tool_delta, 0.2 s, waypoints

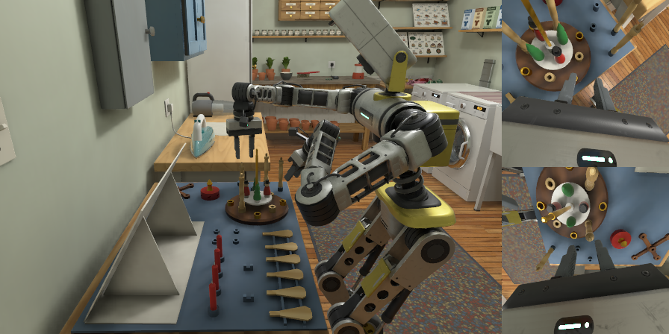R -23 374 1110, 1 100 0, -97 1 -24, 36. L 136 430 1057, -39 81 43, 74 0 67, 33. Base. Camera 562, 0 35 94, 100 0 0

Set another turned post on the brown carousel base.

R482456499500500514500 L491455475500499500500 B500500500
